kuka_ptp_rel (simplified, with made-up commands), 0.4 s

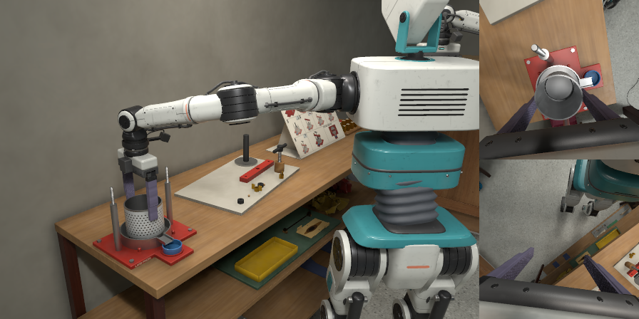R joints 122 50 -89 115 -60 104 -110, 350 -200 351, 0 0 -100, 0 100 0, 128. L joints 84 132 -101 73 -82 77 -108, -12 749 104, 0 0 -100, -74 -67 0, 105. Torso joints 390. Base. Camera -1056 512 645, 93 -3 -36, -3 -100 0

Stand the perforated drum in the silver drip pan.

R: PTP_REL {A1 0.01, A2 -0.05, A3 0.00, A4 0.00, A5 0.01, A6 -0.01, A7 0.05}
L: PTP_REL {A1 1.33, A2 -0.68, A3 -2.88, A4 -0.83, A5 -0.03, A6 -1.98, A7 -0.28}
L: GRIP(94.5)
